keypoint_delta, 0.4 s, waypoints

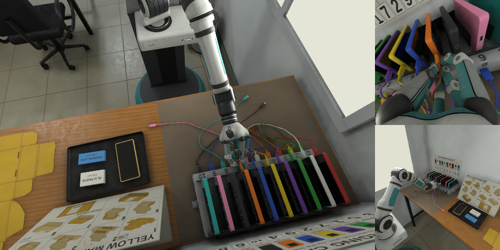R 179 692 138, 22 33 -92, -30 92 26, 0, tips 0 -5 150, 19 -5 143, 9 -3 149, 4 7 149, -6 3 149. Base. Camera 1599, -2 92 39, 100 2 0

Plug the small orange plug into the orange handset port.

R504500498505464489486534508t500527484i481505489m474480479r512470479l534505477 B500500500
